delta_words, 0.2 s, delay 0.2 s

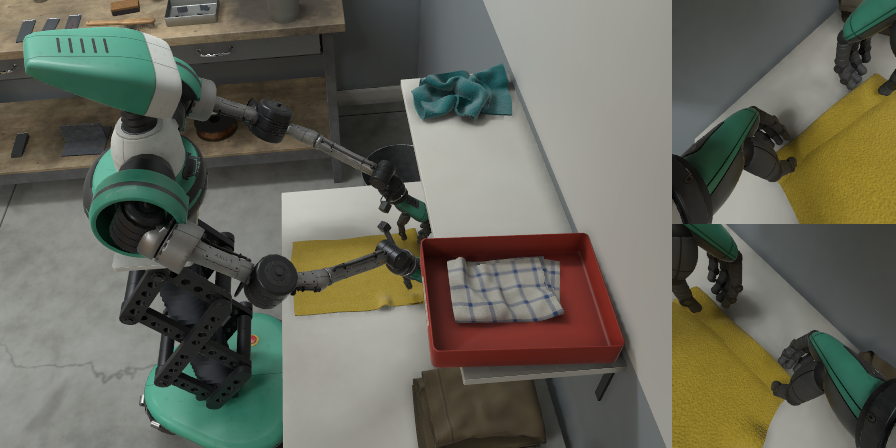R 137 1418 1052, -11 99 8, 96 8 28, 28, tips 15 25 124, 21 69 125, 4 69 125, -12 69 122, -27 71 109. L 136 1418 1215, -10 99 -11, -98 -8 16, 28, tips 15 -25 124, 21 -68 126, 4 -69 125, -13 -69 122, -28 -71 109. Base. Camera 2241, -4 74 67, 100 6 0

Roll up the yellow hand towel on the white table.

R right 2 down 2 tipaway 0 close 1t500500500i500501500m500500500l500500500 L right 2 down 2 tipaway 0 open 1t500500500i500500500m500500500r500501500l500500500 B508500500
